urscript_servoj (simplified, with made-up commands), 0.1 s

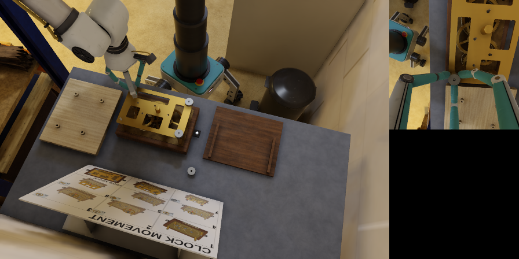R joints 33 118 -83 128 -100 40 -69, 145 -469 86, 0 0 -100, -8 -100 0, 18, tips 0 -15 199, 14 8 199, -13 8 199. Torso joints 517. Base. Camera 573 -717 872, -23 30 -93, 79 61 0
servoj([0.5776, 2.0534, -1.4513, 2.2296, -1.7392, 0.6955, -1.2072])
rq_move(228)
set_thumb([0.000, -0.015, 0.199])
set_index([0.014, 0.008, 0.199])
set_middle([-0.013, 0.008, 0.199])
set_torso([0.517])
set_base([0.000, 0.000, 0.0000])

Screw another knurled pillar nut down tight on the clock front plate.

servoj([0.6226, 2.0520, -1.4764, 2.2317, -1.7472, 0.7248, -0.6419])
rq_move(250)
set_thumb([0.000, -0.005, 0.196])
set_index([-0.001, 0.000, 0.193])
set_middle([0.001, -0.001, 0.194])
set_base([0.000, 0.000, 0.0001])
